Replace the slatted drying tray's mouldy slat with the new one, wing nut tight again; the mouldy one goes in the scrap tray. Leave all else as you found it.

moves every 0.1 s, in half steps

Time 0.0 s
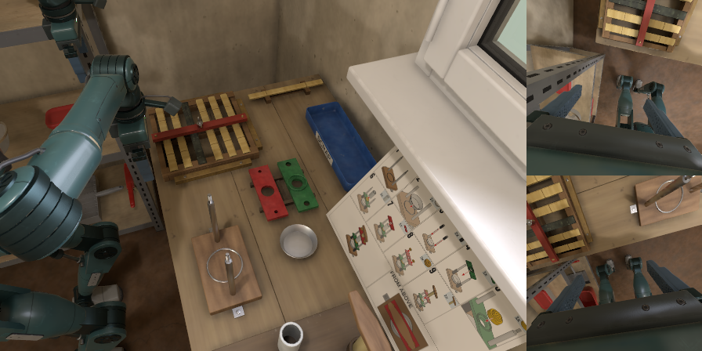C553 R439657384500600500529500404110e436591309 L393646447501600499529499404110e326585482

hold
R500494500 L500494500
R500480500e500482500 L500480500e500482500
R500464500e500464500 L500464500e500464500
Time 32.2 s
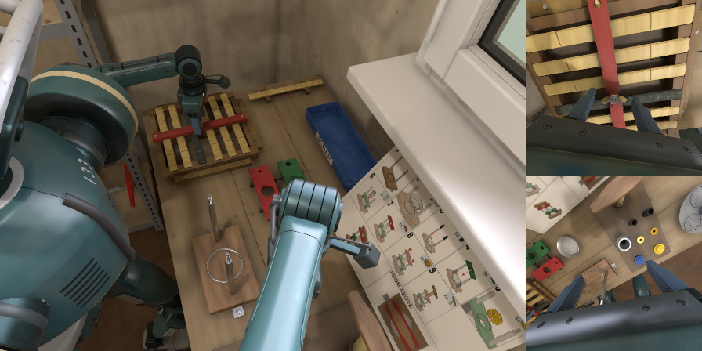C553 R514647312500600500498500400110e488581241 L456700450501600499484500401058e383650431

L500500500500604500500
L500500500500566500500
L500500500502524501500
hold
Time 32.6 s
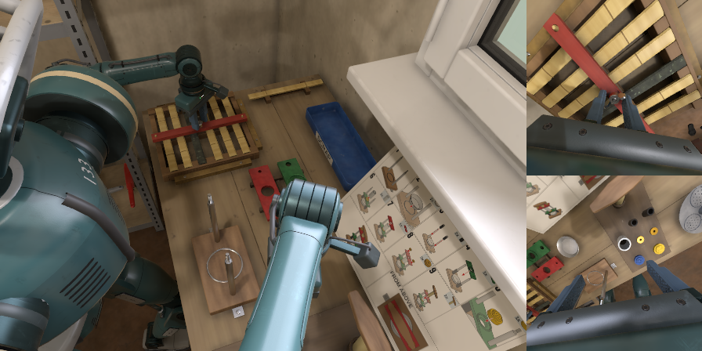C553 R514647312500600500498500400110e488581241 L456700450501600499447500415029e383649432

hold
hold
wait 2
L500500500498454499500
L500500500498408499500
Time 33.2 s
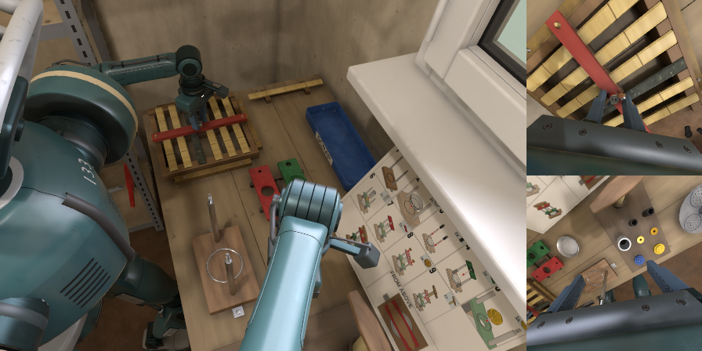C553 R514647312500600500498500400110e488581241 L456700450501600499458500409030e383650431

L500500500500390500500
L500500500500388500500
L500500500500390500500
L500500500500388500500e507522488
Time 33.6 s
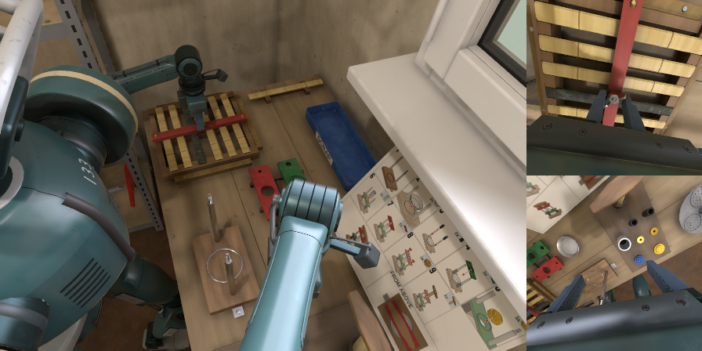C553 R514647312500600500498500400110e488581241 L456700450501600500537499407030e386659427

L500500500500388500500e500502500
L500500500498388499500e500502500
L500500500499390497500e499500497
L500500500500386500500e497494501
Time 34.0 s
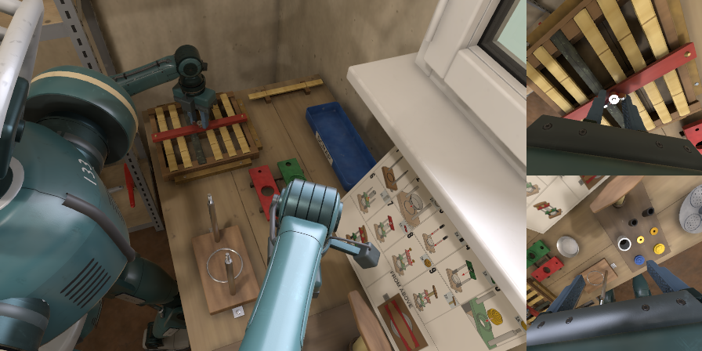C553 R514647312500600500498500400110e488581241 L456700450501600500594499465030e386660426

L500500500500388500500e500500500
L500500500500390500500e500502500
L500500500500388500500e502506496
L500500500500388500500e501502498
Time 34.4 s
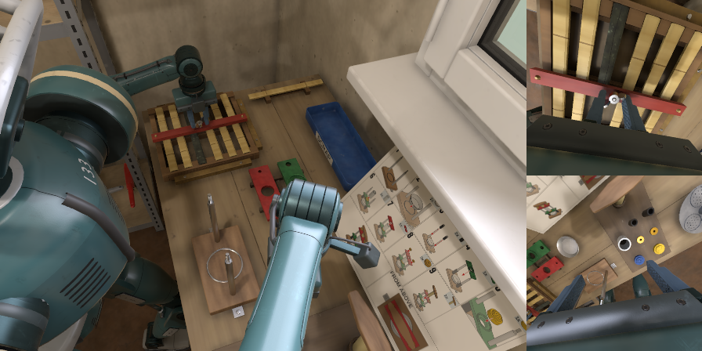C553 R514647312500600500498500400110e488581241 L456700450500600500589500545030e386660426

L500500500499388497500e496496503
L500500500501402498500e500502500
L500500500500480500500
L500500500500564500535
